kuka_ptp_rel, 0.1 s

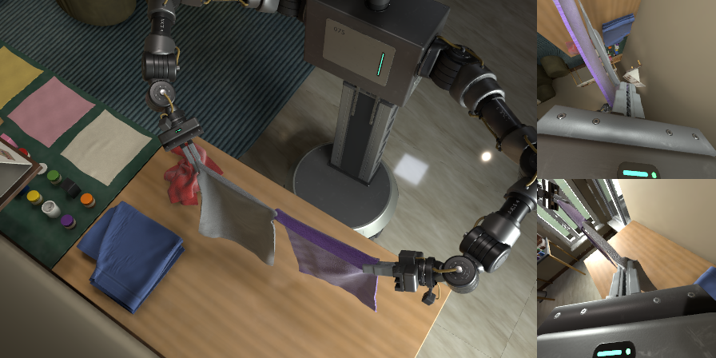R joints 117 45 -124 92 -10 26 -74, 663 -181 1287, 37 78 -50, 85 -50 -15, 3. L joints 109 55 -120 75 -7 53 -136, 666 326 1285, 32 -87 -38, 80 3 60, 3. Torso joints 873. Base. Camera 1091 356 2482, -37 -27 -89, -54 84 -3

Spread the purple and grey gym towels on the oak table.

R: GRIP(0.0)
L: GRIP(0.8)
